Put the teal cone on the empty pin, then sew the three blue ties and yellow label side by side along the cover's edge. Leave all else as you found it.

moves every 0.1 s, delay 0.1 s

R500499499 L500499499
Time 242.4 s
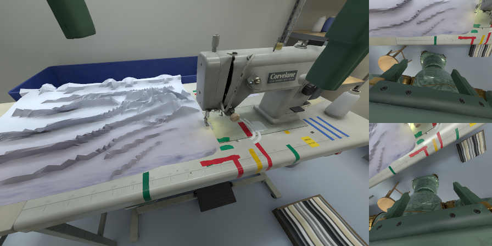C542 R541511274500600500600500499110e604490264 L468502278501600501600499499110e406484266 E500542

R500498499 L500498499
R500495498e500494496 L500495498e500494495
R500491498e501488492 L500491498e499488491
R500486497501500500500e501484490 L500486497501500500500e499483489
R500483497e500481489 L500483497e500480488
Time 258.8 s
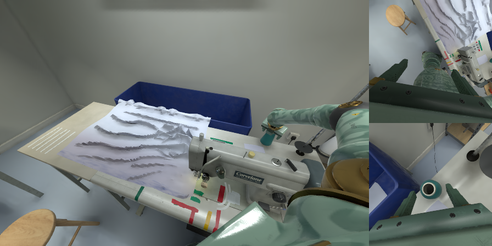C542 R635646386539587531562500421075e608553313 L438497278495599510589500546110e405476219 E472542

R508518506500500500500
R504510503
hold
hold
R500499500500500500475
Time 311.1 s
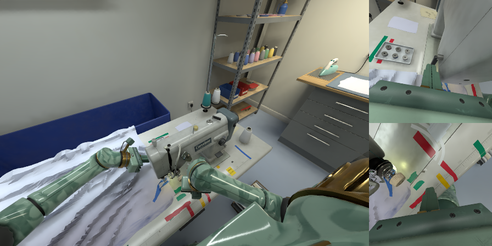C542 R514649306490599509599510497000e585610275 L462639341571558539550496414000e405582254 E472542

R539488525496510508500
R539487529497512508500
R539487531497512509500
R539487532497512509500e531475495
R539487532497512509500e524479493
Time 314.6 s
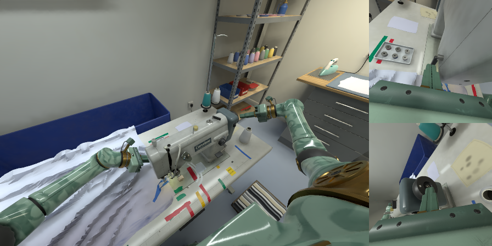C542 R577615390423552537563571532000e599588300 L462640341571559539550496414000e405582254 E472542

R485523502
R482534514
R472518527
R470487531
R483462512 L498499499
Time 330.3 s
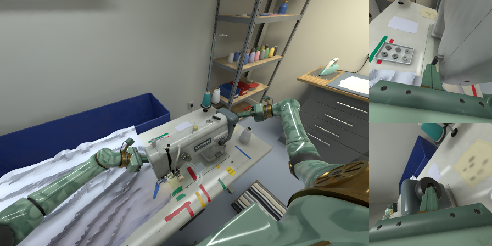C542 R575615391424551539563571531000e594592300 L462639341571558539550496414000e404582254 E472542

R468512531
R473478524
R488458503
R506465477
R517487460
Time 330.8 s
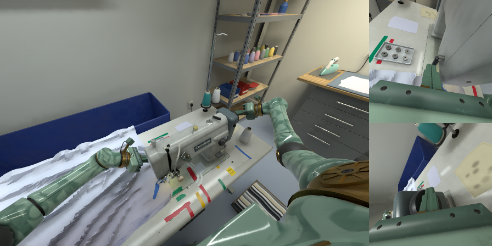C542 R569613398424552539564570531000e592589305 L462640340571558539550496414000e404582252 E472542

R511522468
R497542489
R480535515
R468512531
R474478523e485487524
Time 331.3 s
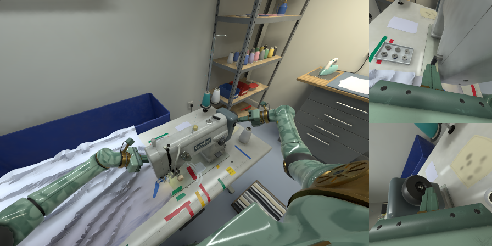C542 R573623393423551539563571531000e590592304 L462639341571558539550496414000e404582254 E472542

R488458502e501495504
R506464477e516506482
R517487460
R511522468
R497542489
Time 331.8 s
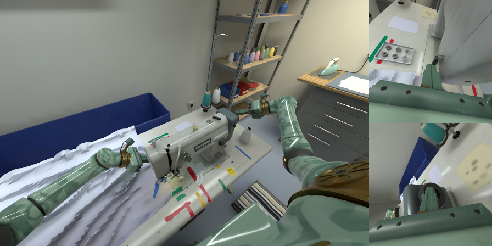C542 R573612393424552540564570531000e593591302 L462640341571558539550496414000e404582253 E472542

R480534515
R468512531
R474477523
R488458502
R506464477
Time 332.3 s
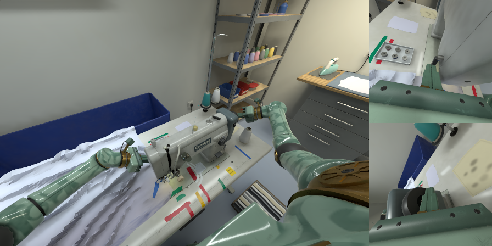C542 R568618399424552539564570531000e588588308 L462640340571558539550496414000e404582252 E472542

R517487460e518515469
R511522468e504516478
R497542490e489510498
R479534515e479497521
R468511531
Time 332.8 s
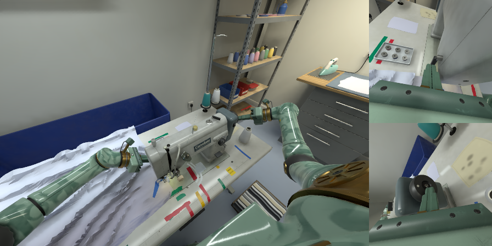C542 R574622392423551540563571532000e589592305 L462639341571558539550496414000e404582254 E472542

R473477524
R488458502
R505466478
R516486462
R511501469
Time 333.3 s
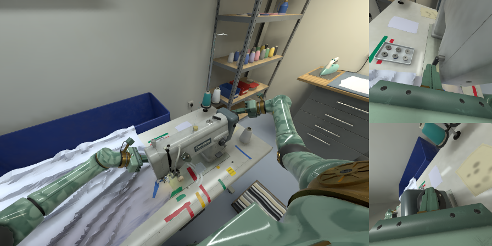C542 R570612396424551539564570531000e590589305 L462640340571558539550496414000e404582253 E472542

hold
hold
hold
hold
R498511493
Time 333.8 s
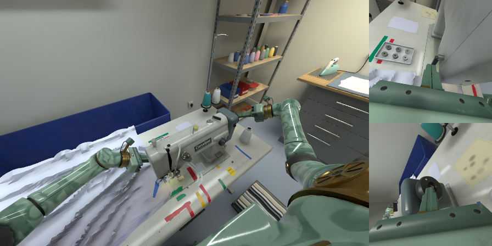C542 R574613390424552539564571531000e593592300 L462639340571558539550496414000e404582253 E472542

R499523491
R498523491
R495511494
hold
hold
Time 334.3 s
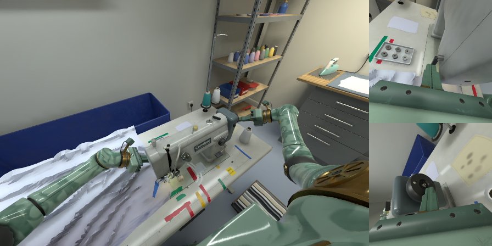C542 R575619389423551539563571531000e592594299 L462640340571558539550496414000e404582253 E472542

R513505497500498497500 L503507507
R527510495502497493500 L505514515
R528519485506496486500e506503489 L509512514
R522528475509496481500 L512505508
R517534469510496478500 L510501500
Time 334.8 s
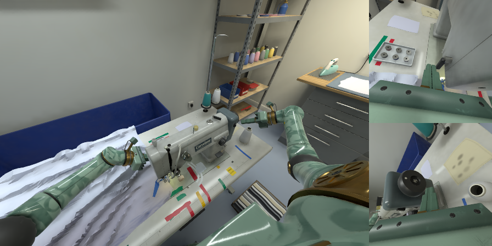C542 R584624387428557539569562536000e595593298 L464644345572558539550496414000e413584258 E472542

R515535469511496478513 L505500494
R514537471511496478500 L498499491
R513539471511496478511 L492498489
R512539472511496479500e481521464 L490495487
R511536473510496480500e480518468 L490491487
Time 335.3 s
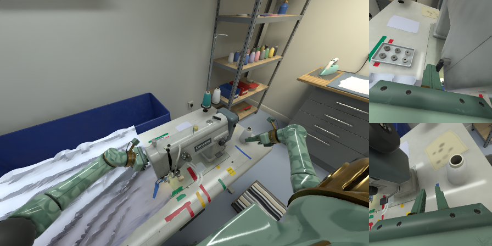C542 R592644370452574548583521551024e592606276 L465644344571558540551496414000e411584256 E472542

R507522483506497487500 L492488489
R503508494 L494486490
L497483492
L500483495
L501487500
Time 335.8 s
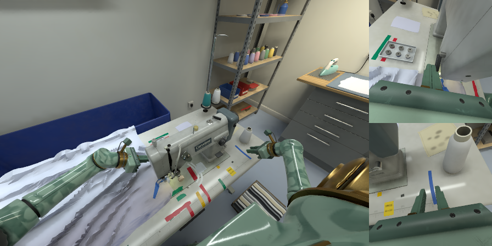C542 R595654363464577553583500556024e586611267 L459638340570559540551497414000e402581252 E472542

L499491502
L490485491
L481477479
L485482482
hold
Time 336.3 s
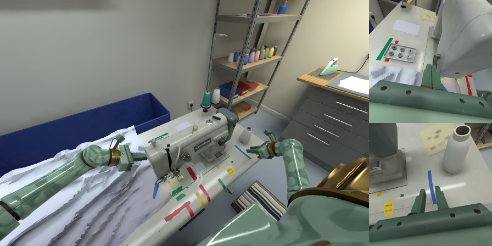C542 R595654364464577553583500556024e586611268 L454630337571558539551496414000e395577248 E472542

hold
L501500500
R498501501
R493510509500502500500
R488521518500503500497
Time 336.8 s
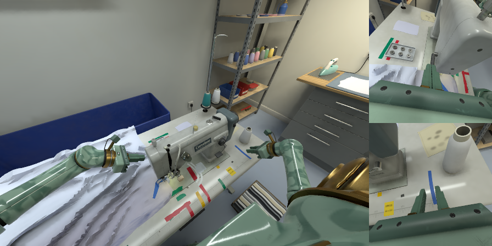C542 R594655365464577553583500556024e585611270 L453628335571558539550496414000e393576247 E472542

R487524521500503500500
R488522518500503500500
R492516511
R496510506
R499505502
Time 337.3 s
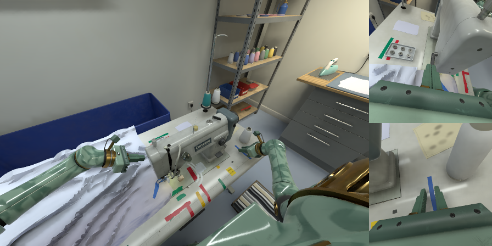C542 R589666373466577555585501552021e580611277 L453628335571558539550496414000e393576247 E472542

R500503501500500500479
hold
hold
hold
hold
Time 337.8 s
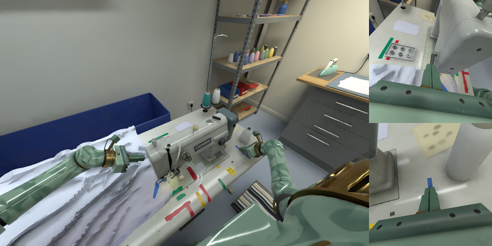C542 R589666374467576555585500552001e580611278 L453628335571558539550496414000e393576248 E472542

hold
R498482492e499503488
R497462484
R495452479499498500500
R488456477498495500500
R477463475494489500500
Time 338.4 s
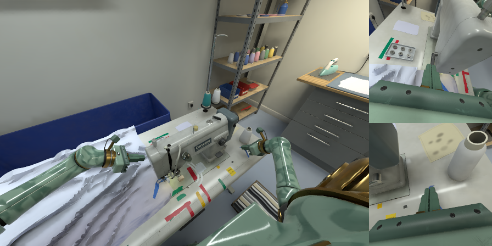C542 R587651367466577554585500553001e583612268 L453628335571558539550496414000e393576247 E472542

R466470472490483500500e519492494
R461473470489480500500e521490500
R459474470489480500500e524487504
R459476469488480501500e527483508
R460480468488481501500e525482510
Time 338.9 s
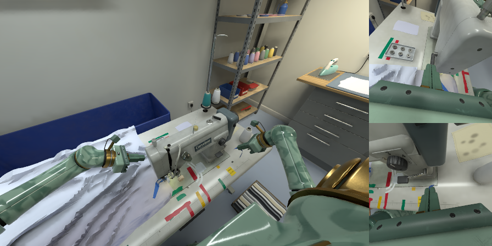C542 R568636352454585527565511575001e595606268 L453628335571558539550496414000e393576247 E472542

R460486468489488499500e518487507
R459492468489497497500e511492503
R459499468490506496500e503498499
R460505468490511495500e497502497
R459509468491513495500e493505499
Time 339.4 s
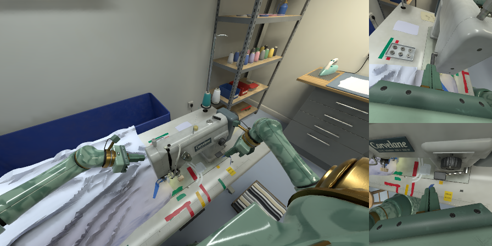C542 R546632336457590508561523576001e599603269 L453628335571558539550496414000e393576247 E472542

R459510469491514494500e490507502
R459511468491514494500e485509505
R460510468491514494500e481511506
R459510468491514495500e476512508
R460510469491514495500e472513508
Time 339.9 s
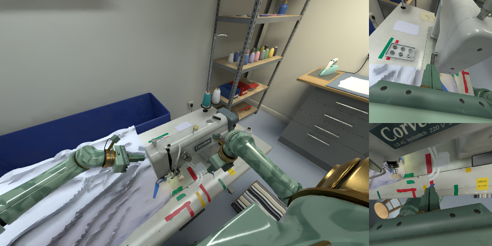C542 R526637320468595503580525555001e592607270 L453628335571558539550496414000e393576247 E472542

R460510469491515494500e468514506
R459510470491515494500e463514504
R459510473494513495500e460513500
R458510478498512496500e459512494
R457508487509508497500e463509490
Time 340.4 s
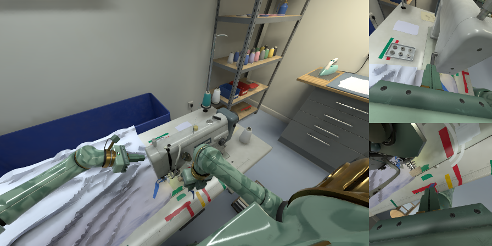C542 R504643305479598496593521529001e574614273 L453628335571558539550496414000e393576247 E472542

R456507494519504499500e470506492
R455506498523502500500e474504498
R455505501525502500500e473501504
R455504502525502500500e471499507
R457504501524502500500e469498507
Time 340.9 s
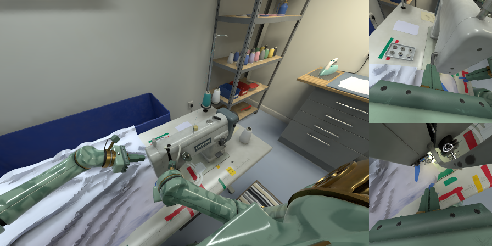C542 R480647301483594529596509525001e556617271 L453628335571558539550496414000e393576247 E472542

R463505502522504500500
R473506505519507501500
R491509510514513504500
R507512513508519506500
R516514515505522507500
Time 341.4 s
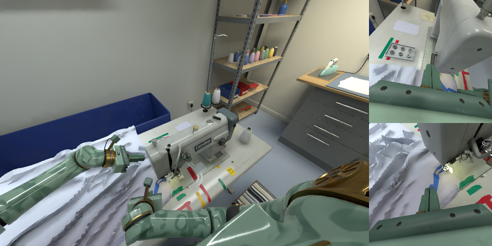C542 R463650304489577563599502514001e541616271 L453629335571558539550496414000e393576247 E472542

R517514515505523507500e497501491
R516513514505523507500e495500492
R516513513505522506500e493500491
R517514513505522506500e492500492
R514513511505520506500e491499497
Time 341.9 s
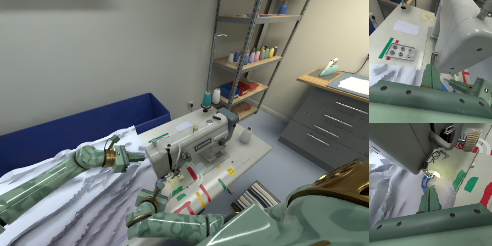C542 R472658312509570571595516473001e539617266 L453629335571558539550496414000e393576247 E472542

R507513506503513504500e493498502
R500513501e494498506
R498508499e498499506
R500502499
hold
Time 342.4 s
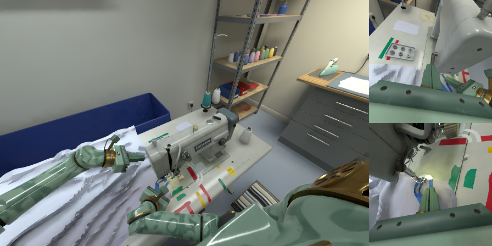C542 R475664315519567571587523456001e536616267 L453628335571558539550496414000e393576247 E472542

hold
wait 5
R500499499
Re501499508
Re501498514
R499500503500501500500
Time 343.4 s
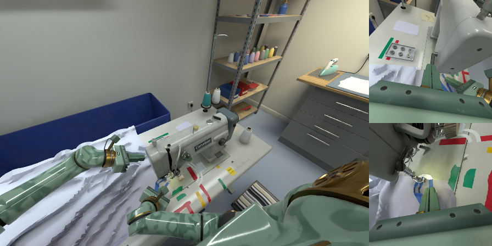C542 R475664314518568571587523456001e536616268 L453628335571558539550496414000e393576247 E472542

R497500506500503500500
R496499507500505500500
R495499507500505500500
R497499505500503500500
R499499502
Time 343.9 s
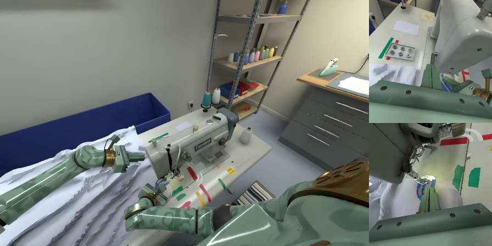C542 R473664317523567570584523451001e532614271 L453628335571558539550496414000e393576247 E472542

hold
hold
R498500503500497500500
R496500506500493500500
hold
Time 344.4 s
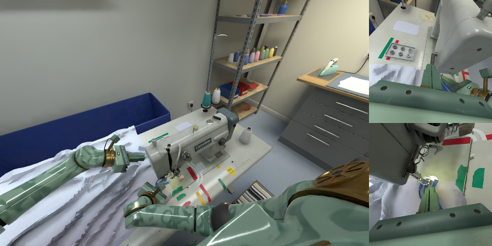C542 R472664319521567571586522453001e531614272 L453628335571558539550496414000e393576247 E472542

R499499501
hold
hold
hold
R500498501
R500497501
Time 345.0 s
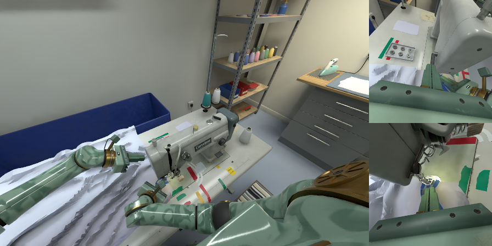C542 R472664320519568571587522456001e532614273 L453628335571558539550496414000e393576247 E472542

hold
R500499500
hold
hold
R500504500
R501508500
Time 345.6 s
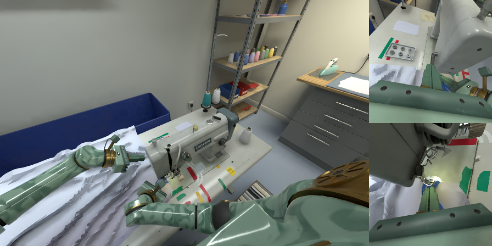C542 R471663320519568571587522456001e532614273 L453628335571558539550496414000e393576247 E472542

hold
hold
hold
R499501502
R499501504
R499501503
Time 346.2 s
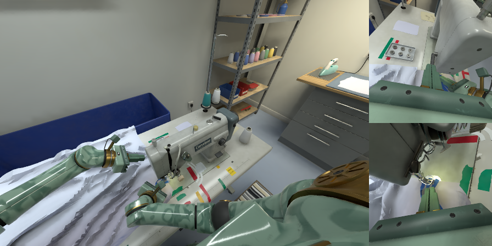C542 R471665321519567572587523456001e531614274 L453628335571558539550496414000e393576247 E472542

hold
hold
L514504507
L526510514
L523517512
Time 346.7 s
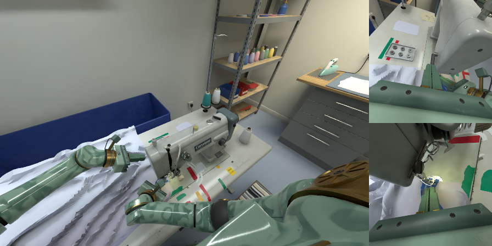C542 R471665321519567572587522456001e531613275 L455629336571558539550496414000e395576249 E472542

L511521507
L507520505
R501501500499500499500 L509518506
R501499500496500494500 L504509504
R501497500493500488514e484494502 L497501500
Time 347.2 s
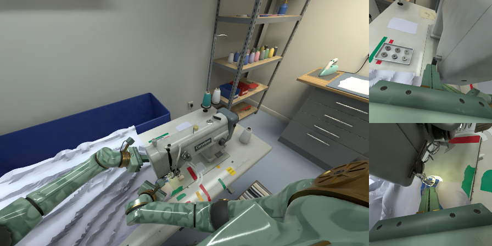C542 R471665321519567571587522456001e531613274 L463639341572558539550496414000e405582254 E472542

R499497499495500491500 L495498499
hold
R500499500500500500500
R502498498499500499500
R505488488495498497500e507503498
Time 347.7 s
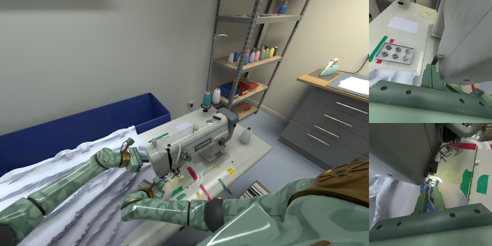C542 R471664321527569567589509455015e526612274 L462639341571558539550496414000e405582254 E472542

R511479477491496495496e515506495
R524482477486493499500e534511494
R536489482482490504500e552513496
R541492485481489507500
R542492485481489508496
